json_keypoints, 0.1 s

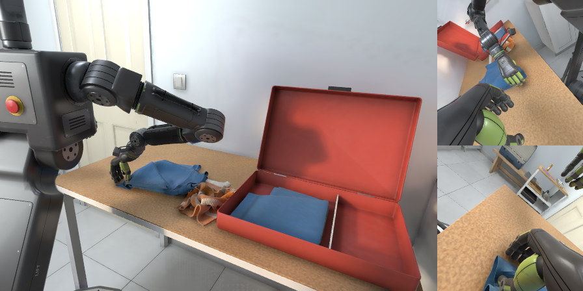R 267 -107 16, -1 0 -100, 30 95 0, 37, tips 15 21 124, 21 73 125, 4 73 125, -12 72 122, -27 75 109. L 349 105 172, 0 0 -100, 20 98 0, 49, tips 15 -15 125, 21 -79 125, 4 -79 125, -13 -79 122, -28 -81 110. Base. Camera -595 -616 501, 94 13 -33, 15 -99 4
{"right": {"points": [267.4, -106.7, 135.6, 258.0, -134.2, 15.7, 275.3, -79.8, 15.4], "thumb": [14.9, 20.6, 124.1], "index": [20.9, 73.0, 125.1], "middle": [4.0, 72.5, 125.3], "ring": [-12.5, 72.4, 121.6], "little": [-27.1, 74.8, 109.3]}, "left": {"points": [347.9, 105.8, 292.0, 355.5, 139.1, 171.8, 341.5, 71.3, 172.1], "thumb": [15.0, -14.9, 124.5], "index": [21.1, -78.9, 125.4], "middle": [4.0, -79.2, 125.3], "ring": [-12.6, -79.3, 121.8], "little": [-27.6, -81.3, 109.6]}, "base": [0.0, 0.0, 0.000]}

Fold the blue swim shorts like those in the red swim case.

{"right": {"points": [267.3, -108.7, 134.7, 259.3, -132.5, 14.9, 274.1, -85.8, 14.6], "thumb": [14.9, 24.6, 124.1], "index": [20.9, 69.0, 125.1], "middle": [4.0, 68.5, 125.3], "ring": [-12.5, 68.4, 121.6], "little": [-27.1, 70.7, 109.3]}, "left": {"points": [347.8, 105.8, 292.0, 355.3, 139.3, 171.9, 341.4, 71.3, 172.1], "index": [21.1, -78.7, 125.4], "middle": [4.1, -78.5, 125.2], "ring": [-12.6, -79.4, 121.8], "little": [-27.7, -81.1, 109.6]}}
